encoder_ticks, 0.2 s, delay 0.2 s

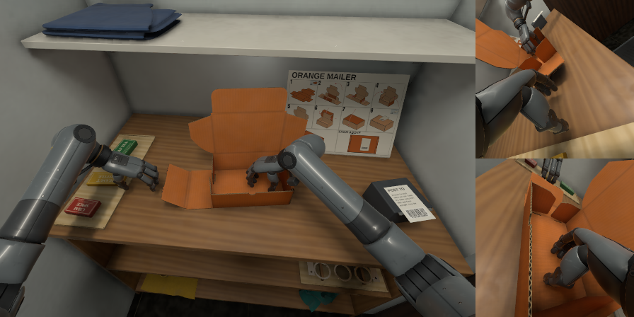R joints 27 31 -31 99 57 -70 -22, 567 -80 19, -3 2 -100, 46 89 0, 45, tips 17 15 123, 26 77 125, 6 77 124, -15 78 121. L joints 19 41 -3 92 78 -92 -72, 546 314 43, 9 0 -100, -8 100 -1, 70, tips 17 -4 123, 27 -90 125, 6 -90 125, -16 -90 121. Torso joints 640. Base. Head 0 46. Camera 128 0 597, 70 0 -71, 0 -100 0
2351,2397,1695,3175,2692,1256,1793,45,17,15,123,26,77,125,6,77,124,-15,78,121,2260,2519,2015,3095,2940,1004,1229,70,17,-4,123,27,-90,125,6,-90,125,-16,-90,121,640,0,0,2048,2047,2569

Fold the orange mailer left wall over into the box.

2349,2394,1692,3159,2696,1262,1783,45,17,18,123,26,77,125,6,81,126,-15,77,121,2257,2491,1983,3088,2911,1038,1233,74,17,0,123,28,-93,125,6,-94,125,-16,-94,121,640,0,0,2048,2047,2569
